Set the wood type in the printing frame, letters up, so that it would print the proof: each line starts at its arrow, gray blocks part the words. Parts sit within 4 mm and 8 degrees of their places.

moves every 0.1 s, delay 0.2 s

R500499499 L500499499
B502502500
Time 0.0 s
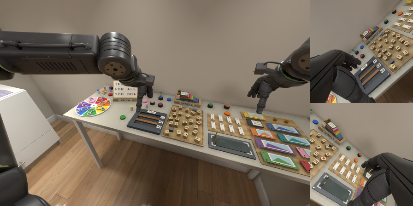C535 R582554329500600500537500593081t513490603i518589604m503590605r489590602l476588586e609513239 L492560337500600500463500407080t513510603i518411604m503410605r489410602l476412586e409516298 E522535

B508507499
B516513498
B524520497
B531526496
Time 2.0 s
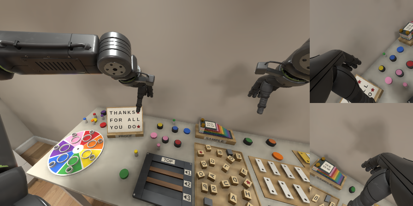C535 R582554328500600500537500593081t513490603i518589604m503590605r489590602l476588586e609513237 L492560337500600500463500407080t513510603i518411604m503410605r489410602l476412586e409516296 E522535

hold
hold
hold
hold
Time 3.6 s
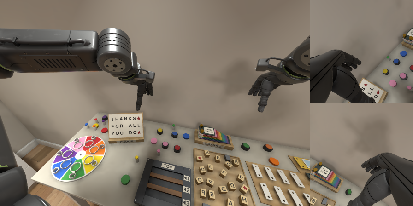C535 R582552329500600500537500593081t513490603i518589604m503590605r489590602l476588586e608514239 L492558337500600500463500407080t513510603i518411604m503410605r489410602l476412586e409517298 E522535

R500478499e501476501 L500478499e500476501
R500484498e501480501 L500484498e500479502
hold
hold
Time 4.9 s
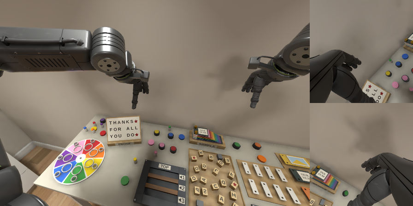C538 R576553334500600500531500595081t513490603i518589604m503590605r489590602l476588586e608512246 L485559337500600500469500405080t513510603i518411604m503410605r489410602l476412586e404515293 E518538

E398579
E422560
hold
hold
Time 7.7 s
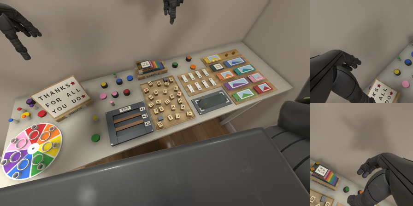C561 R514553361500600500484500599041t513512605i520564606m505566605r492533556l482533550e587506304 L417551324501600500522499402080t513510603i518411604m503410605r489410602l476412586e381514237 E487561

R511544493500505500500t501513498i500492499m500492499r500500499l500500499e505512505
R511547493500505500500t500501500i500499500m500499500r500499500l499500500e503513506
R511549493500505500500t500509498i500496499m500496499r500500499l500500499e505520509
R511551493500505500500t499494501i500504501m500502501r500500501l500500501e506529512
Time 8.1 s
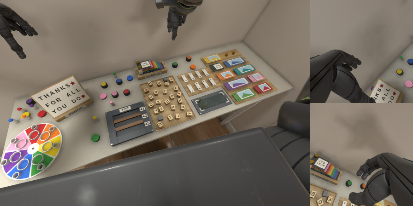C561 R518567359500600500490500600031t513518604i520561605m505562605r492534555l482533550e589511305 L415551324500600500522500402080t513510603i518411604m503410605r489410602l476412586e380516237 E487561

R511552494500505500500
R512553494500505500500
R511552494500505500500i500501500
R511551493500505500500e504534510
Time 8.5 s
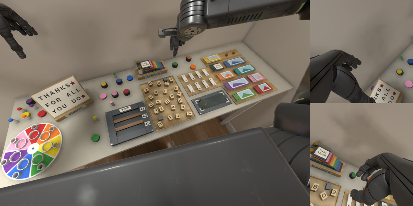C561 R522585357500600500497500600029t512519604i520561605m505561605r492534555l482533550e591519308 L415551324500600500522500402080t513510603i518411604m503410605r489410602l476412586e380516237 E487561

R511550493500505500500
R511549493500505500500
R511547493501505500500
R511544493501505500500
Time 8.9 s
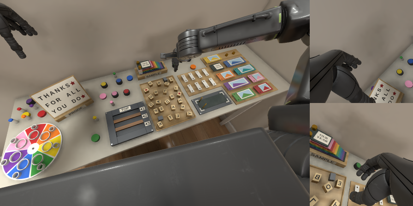C561 R526604355500600500503500600032t512517605i520562605m505562605r492534556l482533550e592530312 L415551324500600500522500402080t513510603i518411604m503410605r489410602l476412586e380516237 E487561

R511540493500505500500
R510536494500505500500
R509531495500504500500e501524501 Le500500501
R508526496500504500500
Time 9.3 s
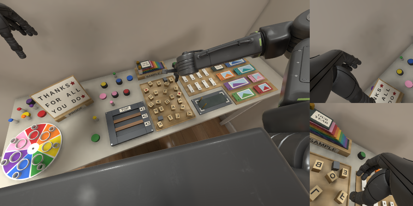C561 R529621353500600500509500600032t512517605i520562605m505562606r492534556l482533550e592540314 L415551324500600500522500402080t513510603i518411604m503410605r489410602l476412586e380516237 E487561

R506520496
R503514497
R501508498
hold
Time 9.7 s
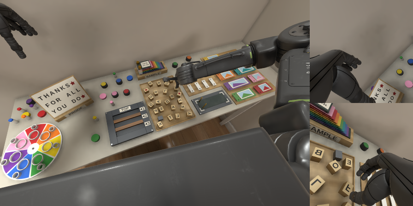C561 R532631352500600500514500599032t512517605i520562605m505562606r492534556l482533550e592548314 L415551324500600500522500402080t513510603i518411604m503410605r489410602l476412586e379516237 E487561

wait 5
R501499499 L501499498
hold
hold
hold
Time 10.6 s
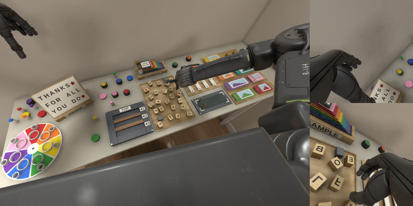C561 R532633351500600500514500599032t512517605i520562605m505562606r492534556l482533550e592549315 L415551324500600500522500402080t513510603i518411604m503410605r489410602l476412586e380516237 E487561

R498500498501499500500
R495500498501497500500
R489502497500494500500
R485503496500492501500 L500499498
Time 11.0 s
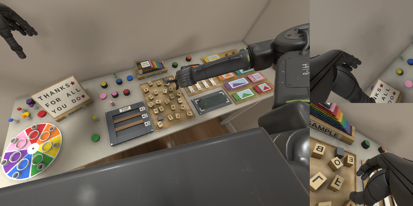C561 R532634351500600500514500599032t512517605i520562605m505562606r492534556l482533550e592549315 L415551324500600500522500402080t513510603i518411604m503410605r489410602l476412586e379516237 E487561

R484505495500492501500
R486505496500493500500
R491505497500495500500e496507502
R496504498500497500500e501509499
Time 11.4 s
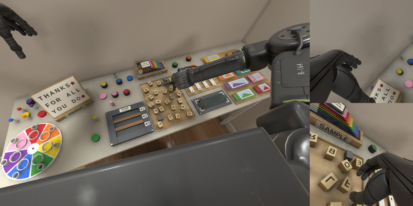C561 R527635350500600500505500600032t512517605i520562605m505562606r492534556l482533550e590550316 L415550324500600500522500402080t513510603i518411604m503410605r489410602l476412586e379516237 E487561

R499502499
hold
hold
hold
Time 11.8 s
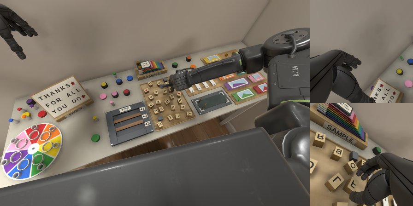C561 R525637350500600500501500600032t512517605i520562605m505562606r492534556l482533550e589553316 L415551324500600500522500402080t513510603i518411604m503410605r489410602l476412586e379517237 E487561

R501501499
R501503500
R501505501
R500506501
R500506500
R500506499
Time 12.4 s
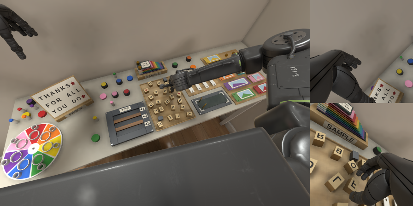C561 R525638350500600500501500600032t512517605i520562605m505562606r492534556l482533550e589554316 L415551324500600500522500402080t513510603i518411604m503410605r489410602l476412586e379516237 E487561

R501506499
R501505499
hold
hold
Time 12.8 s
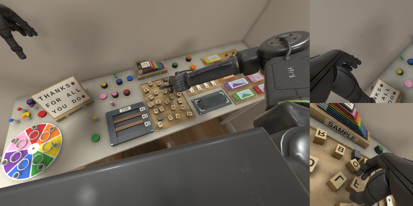C561 R525640350500600500501500600032t512517605i520562605m505562606r492534556l482533550e588555316 L415551324500600500522500402080t513510603i518411604m503410605r489410602l476412586e379516237 E487561

R500500499
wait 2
Rt501506500i500494500m500494500
R501500500
hold
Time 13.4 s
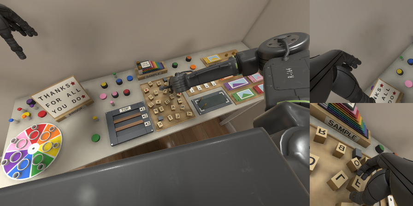C561 R525641350500600500501500600032t512517605i520562605m505562606r492534556l482533550e588556316 L415551324500600500522500402080t513510603i518411604m503410605r489410602l476412586e379516237 E487561

R500499500i500499499m500499499
R500493499t500507498i500497499m500498498r500500499l501500499
R500486499t501512497i500495499m500496498r500500497l501500498
R501476499t501512497i499494499m500495499
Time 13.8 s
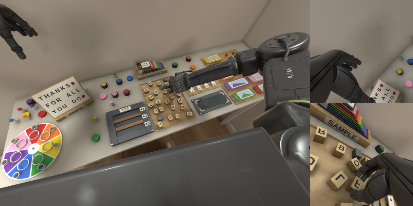C561 R525641351500600500501500600024t513521605i520557606m505557606r492534556l482533550e588556316 L415551324500600500522500402080t513510603i518411604m503410605r489410602l476412586e379516237 E487561

R501469499500499500500m500494498l501500498e508482497
R498467497500495500500i499493498r500500498l501500498e507480497
R495472494500490500500t501511497r500500498e509483496
R492482491498481500500r500500498l500500498e509487494
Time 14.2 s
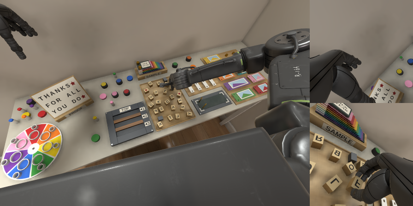C561 R525634350500600500501500600022t513522604i520557605m505557605r492533553l482533548e590552315 L415551324500600500522500402080t513510603i518411604m503410605r489410602l476412586e379516237 E487561

R489491488497473500500e511494493
R486497484494466499500t501512497m500495499r500500498l500500498e509497494
R484499483493462497500e502495498
R482499482491460496500e497492502
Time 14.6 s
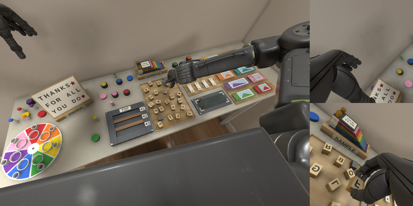C561 R522626348501600498480502598022t513522604i520556605m506556605r492533551l482533546e594547314 L415550324500600500522500402080t513510603i518411604m503410605r489410602l476412586e380516237 E487561

R481499482491459494500r500501498l500501498e488491507
R480499482492459493500e486493509
R480500481493459493500e479492512
R480500481495459494500
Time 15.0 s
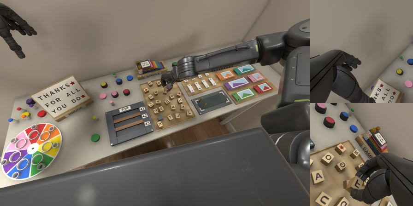C561 R516626341509599490437513577022t513522604i520556605m506556605r492533549l482533545e593545314 L415550324500600500522500402080t513510603i518411604m503410605r489410602l476412586e379516237 E487561

R481499480497458496500i499495499r499501499l500501499
R482499480499458499500
R483499480500458502500
R484499480500459506500
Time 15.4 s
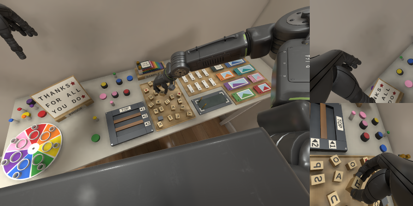C561 R509627335522597492409523535022t513522604i520556605m506556605r492534548l482534543e585542318 L415551324500600500522500402080t513510603i518411604m503410605r489410602l476412586e379516237 E487561

R484500480499459508500i500494498m499494498r500501499
R484500481498459510500
R484500480497458511500
R484499481495458511500e489524504
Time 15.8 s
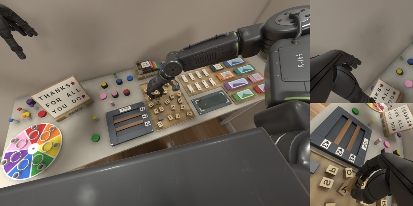C561 R503626328519598502403519485022t513522604i520557605m506557605r491535547l482535543e582544320 L415551324500600500522500402080t513510603i518411604m503410605r489410602l476412586e380516237 E487561

R484499481494458509500e481522506
R484499482495459507500e472519508
R483500481496459504500e464516509
R483500481498459502500e459509509
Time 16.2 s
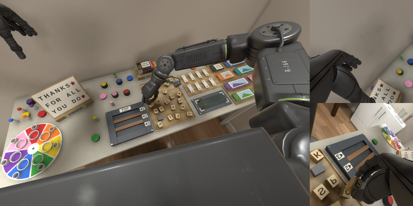C561 R497626322505600503422505437022t513522604i520556605m505556605r491536547l482535542e577553321 L415551324500600500522500402080t513510603i518411604m503410605r489410602l476412586e379516237 E487561

R482500481499459501500e452502509
R483500481500459500500e449498507
R483501481500459500500e447493504
R484505482500460500500e444488501
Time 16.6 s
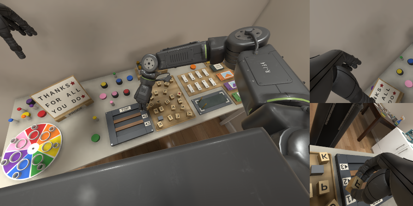C561 R490626315500600500463500407022t513522604i520556605m505556605r491536547l482535542e564556325 L415550324500600500522500402080t513510603i518411604m503410605r489410602l476412586e380516237 E487561

R485510483500463500500e445493498
R488514486500470500500e456500495
R491514490500477500500e466502494
R495512493500486500500
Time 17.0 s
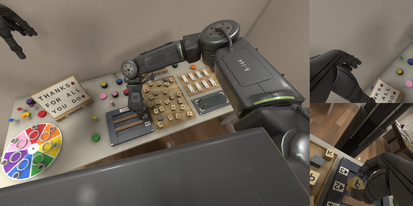C561 R484628309500600499513499401022t513522604i520556605m505556605r491536547l482535542e544553325 L415550324500600500522500402080t513510603i518411604m503410605r489410602l476412586e380516237 E487561

R498510496501493500500
R500505498
hold
R502500499500500501500
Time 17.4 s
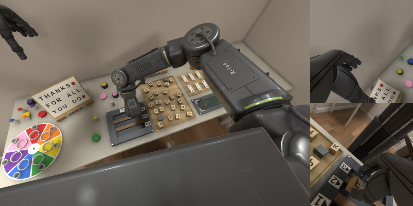C561 R481633306501600499534499406022t513522604i520556605m505556605r491536547l482535542e535555324 L415551324500600500522500402080t513510603i518411604m503410605r489410602l476412586e380516237 E487561

hold
hold
hold
hold
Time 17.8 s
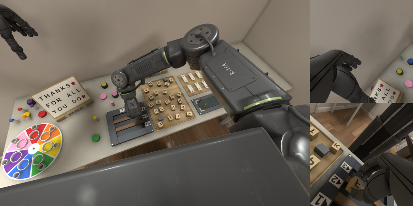C561 R481634306500600500534500406022t513522604i520556605m505556605r491536547l482535542e535555324 L415551324500600500522500402080t513510603i518411604m503410605r489410602l476412586e380516237 E487561

hold
R502500499
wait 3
R501500500
R500502501500500501500
R500504501499500503500
R501505501
R502505501
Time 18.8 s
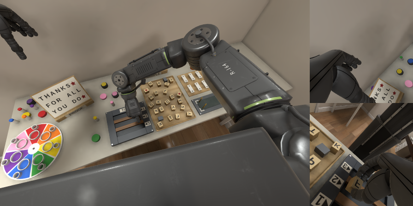C561 R481634306500600500534500406022t513522604i520556605m505556605r491536547l482535542e535556324 L415551324500600500522500402080t513510603i518411604m503410605r489410602l476412586e380516237 E487561

R503506500
R503506500
R502506500
R502505500
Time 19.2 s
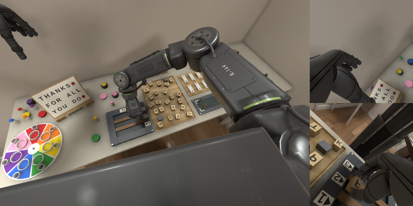C561 R481637306497600499534500406022t513522604i520556605m505556605r491536547l482535542e536558324 L415551324500600500522500402080t513510603i518411604m503410605r489410602l476412586e380516237 E487561

R502505499
R502506499
R502506499
hold
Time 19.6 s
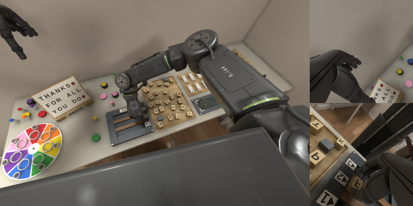C561 R482639307497600499534500406022t513522604i520556605m505556605r491536547l482535542e536559323 L415551324500600500522500402080t513510603i518411604m503410605r489410602l476412586e380517237 E487561

hold
hold
Ri499495499m500495498
R501500500t501506499i499497500m500497499
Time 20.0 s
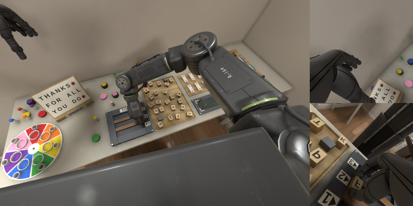C561 R482641307497600499534500406022t513522604i520556605m505556605r491536547l482535542e536560323 L415551324500600500522500402080t513510603i518411604m503410605r489410602l476412586e380516237 E487561

Rt500499500i500501500m500501500
hold
Rt500498500i500502500m500502500
R501495499t500498500i500502500m500502500
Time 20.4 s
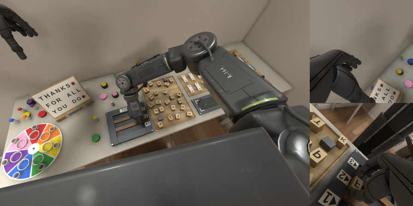C561 R482641307497600499534500406024t513521605i520557605m505557605r491536547l482535542e536560323 L415551324500600500522500402080t513510603i518411604m503410605r489410602l476412586e380516237 E487561

R501490499t500497500i500503500m500503500
R502482500m500503500r500500501l500500501e503488503
R503477501500502500500r500499503l500499504e506485503
R505476504500508500500i500501500r500498507l500499503e513484504
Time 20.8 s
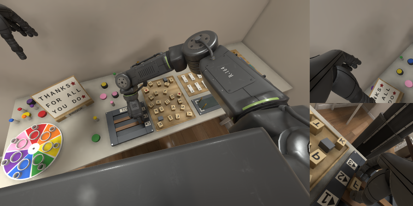C561 R482639307497600499534500406029t512519604i520560605m505560605r491536547l482535542e536559323 L415551324500600500522500402080t513510603i518411604m503410605r489410602l476412586e380516237 E487561

R509479508500516500500l501498505e522487504
R514488514500526499500r500500503e531491505 L502500499e501501501
R518493519500534499500r500500502l501499503e538495504
R521499523500540499500r500500502e544497502
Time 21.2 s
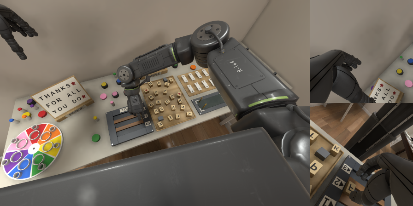C561 R484631309497600499522500402031t512517604i520561605m505562605r491534553l482533547e541555325 L415552324500600500522500402080t513510603i518411604m503410605r489410602l476412586e380517237 E487561

R522501525500543499500l500500501e548496499
R522506524499543499500l500500501e544500497
R521510522499540499500e540502495
R517513518499533500500e530505495
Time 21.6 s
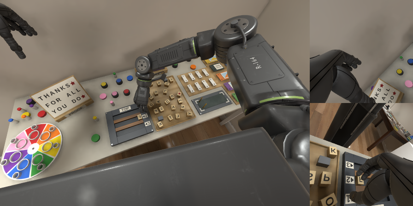C561 R491630317499600500472500404031t512517604i520561605m505562605r492534555l482533549e556551326 L415551324500600500522500402080t513510603i518411604m503410605r489410602l476412586e380516237 E487561

R514514514500525500500
R508513508500516500500
R505510504
R502506501500503500500
